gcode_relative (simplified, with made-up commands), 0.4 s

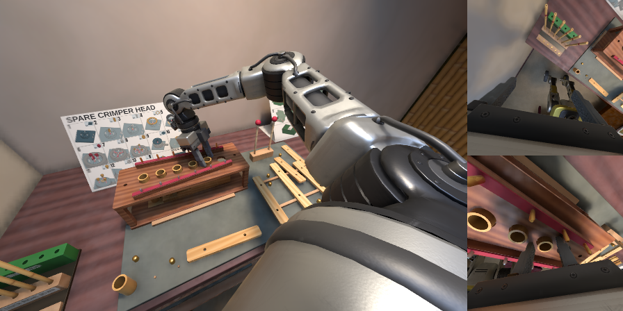R 459 -292 155, -29 -13 -95, 38 -92 0, 43. L 371 291 454, 0 0 -100, 0 -100 0, 110. Base. Head -46 40. Camera 99 -61 522, 53 -55 -64, -72 -70 0

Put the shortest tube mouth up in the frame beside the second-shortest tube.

T1 G91 G1 X-7.2 Y23.7 Z35.6 A0.0 B-0.7 C-3.3 S42.5
